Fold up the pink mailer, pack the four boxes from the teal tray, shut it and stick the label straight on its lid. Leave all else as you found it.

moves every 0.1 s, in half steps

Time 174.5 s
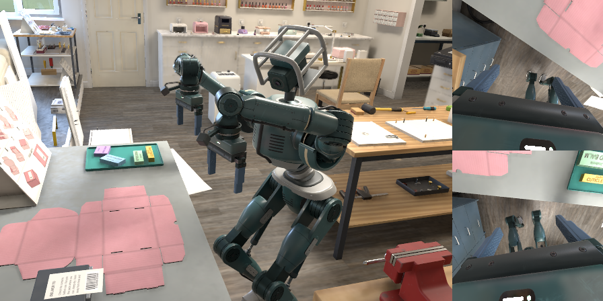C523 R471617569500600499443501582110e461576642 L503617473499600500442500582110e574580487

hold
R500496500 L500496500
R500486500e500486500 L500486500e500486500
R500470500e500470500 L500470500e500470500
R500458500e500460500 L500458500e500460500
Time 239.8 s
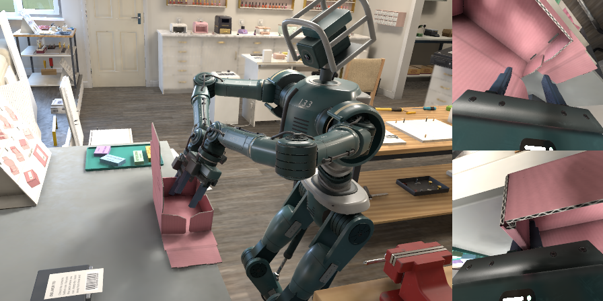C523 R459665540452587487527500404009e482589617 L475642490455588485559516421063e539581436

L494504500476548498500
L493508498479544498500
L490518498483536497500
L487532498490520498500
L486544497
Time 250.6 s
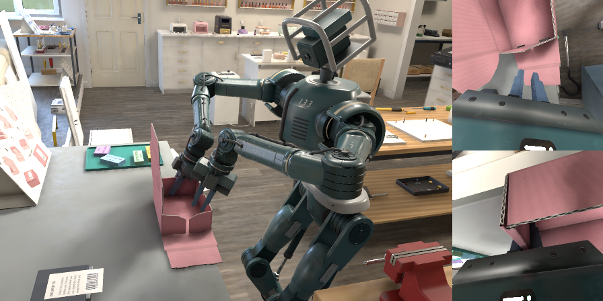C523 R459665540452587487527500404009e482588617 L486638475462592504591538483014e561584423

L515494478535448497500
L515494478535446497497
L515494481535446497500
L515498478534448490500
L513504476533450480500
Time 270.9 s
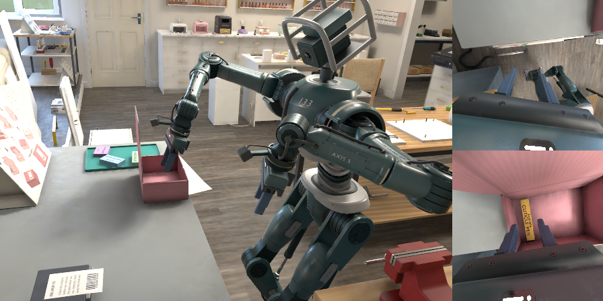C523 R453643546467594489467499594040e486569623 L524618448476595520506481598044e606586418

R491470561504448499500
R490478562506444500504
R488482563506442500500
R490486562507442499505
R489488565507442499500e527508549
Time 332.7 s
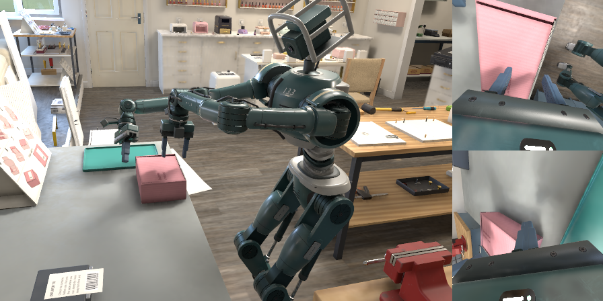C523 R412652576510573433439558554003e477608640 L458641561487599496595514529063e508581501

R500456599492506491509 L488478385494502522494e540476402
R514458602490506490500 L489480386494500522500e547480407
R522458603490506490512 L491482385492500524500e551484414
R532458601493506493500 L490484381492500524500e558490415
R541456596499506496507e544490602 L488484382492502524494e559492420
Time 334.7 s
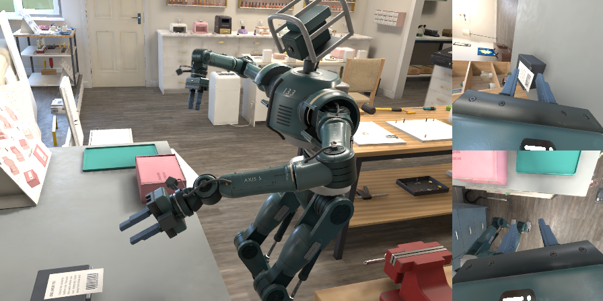C523 R470620636490595471443519580044e525586706 L446635432413545478543590511036e566591447

L491514391494500522500
L494508435497500514500
R500500500 L496502479
hold
hold
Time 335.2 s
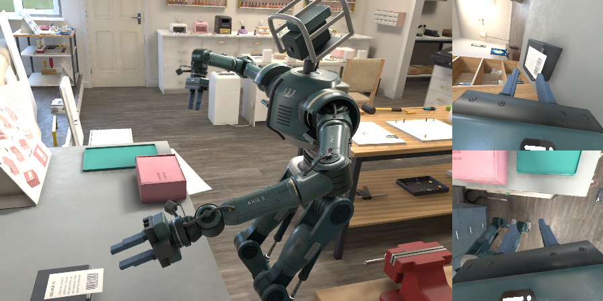C523 R470620636491595470443519580044e525586706 L445637417409534477533594508036e564595448

L499500501
hold
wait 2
L489518500497500506500
L480538499497500511500
L480552494498498513495
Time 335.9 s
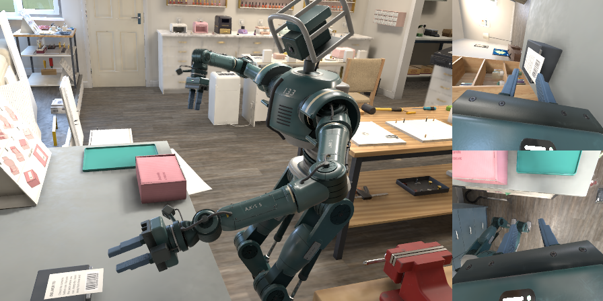C523 R470620636490595470443519580044e525586706 L443640417407530477529595507036e563603449

L478544488497498511500
L472536491498498507491
L465524492
L465516492
L478506494
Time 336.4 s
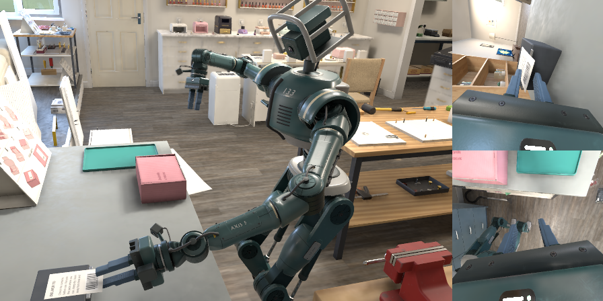C523 R470620636490595470443519580044e525586706 L435649414406525476524597506026e552613456

hold
L500498500
L500500500500500500475
L500500500
hold
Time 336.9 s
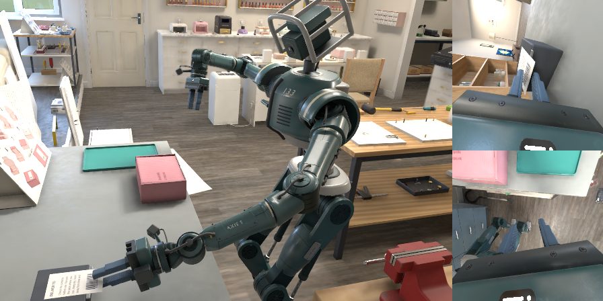C523 R470620636490595470443519580044e525586706 L434649414406524476524597506014e551613457

hold
hold
hold
hold
hold
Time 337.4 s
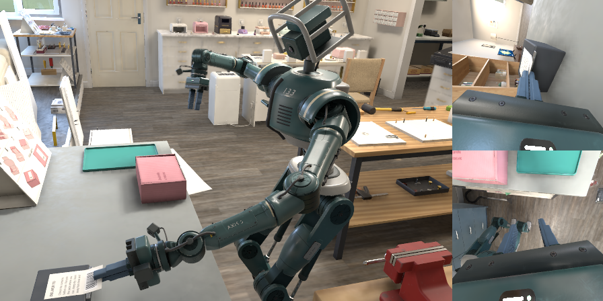C523 R470620636490595470443519580044e525586706 L433648414406523476522597506000e551613457

R472506461501476504493 L517492503500500500500
R446510425504454507486 L534468510500500503500
R436512409505446509500e378550425 L550442516498500507500
R438510410504446510491e394536419 L553428524497500514500
R438512410503446509500e408526416 L541438549497500511500
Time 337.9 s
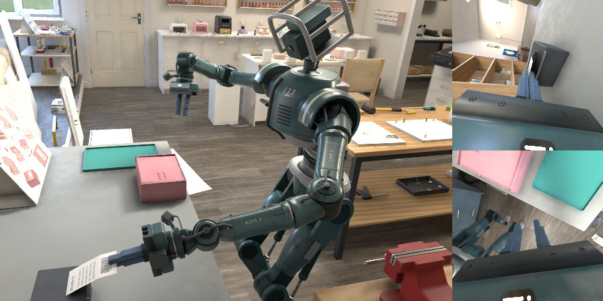C523 R458622619496595470416513553022e501596692 L443637418405517475517598505000e566616452

R436514412503446509493e417522408 L526454574498500507500e552530503
R435512413504446510500e427514404 L513466595498500504500
R438512413504446510494 L508476608
R436514412504446510500 L505484616
R435514413502446511500 L503484615
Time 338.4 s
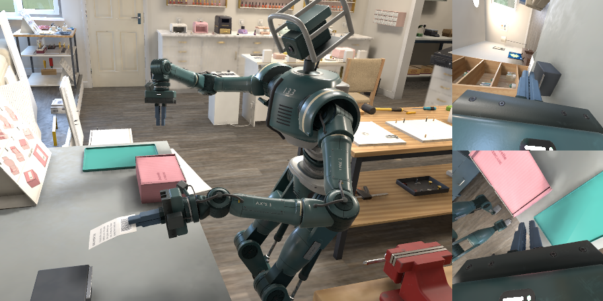C523 R441625595504596473400506505009e482600665 L447629444404514474514599503000e575625455

R433512412502444511500 L505486616500498500500
R440512419503450509500 L503488615
R463508449501470507500 L503492615
L503494618
L505494619
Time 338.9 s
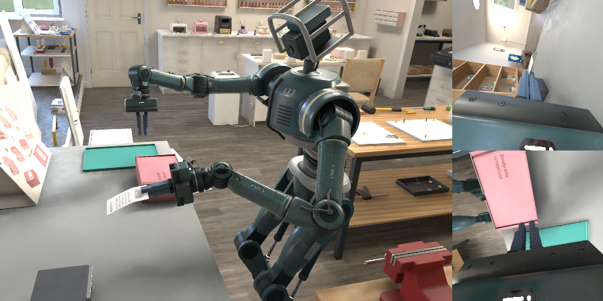C523 R429628578507597477405500470009e475596643 L448626475405514473514599504000e569636464

R498500504500500500500 L505496616500498500500
L505498613
L503500615
R500500500 L505502616
L505504616
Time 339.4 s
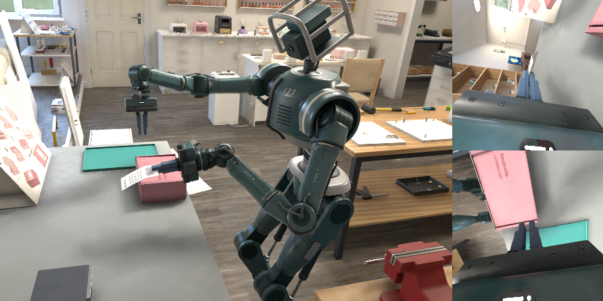C523 R429628578507597477405500470009e475596643 L450625507405514472514599504000e557648481

L505506616
L505508616e459524582
L505510616500498500500e463520584
L503512615e466514587
L505514616e473510588
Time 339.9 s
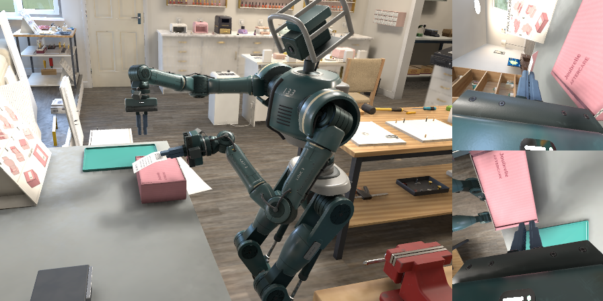C523 R429628578507597477405500470009e475596643 L451628539405514471514599504000e547654504

L505516616500500500500e477506587
L505518613
L505516605
L504510565500500500500
L502504523
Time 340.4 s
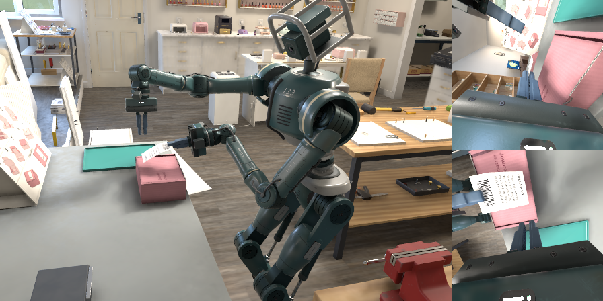C523 R429628578507597477405500470009e475596643 L453632565405514471513599504000e543654525

L500502500
hold
hold
hold
R500500506500502500500 L504526499503502494500
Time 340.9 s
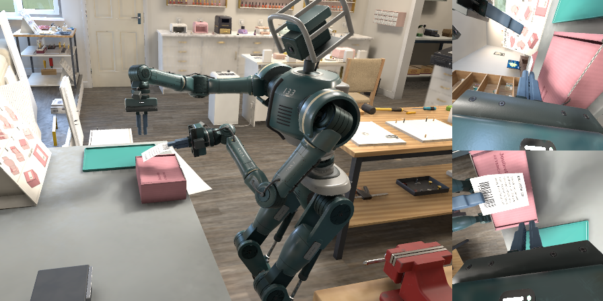C523 R429628578507597477405500470009e475596643 L453632566405514471513599504000e543654525

R500500511500504500500 L509548497505504487500
R500500508 L510550499503504486500
L508540500503502489500
R500500500 L508536500503500489500
L507530502503500492500
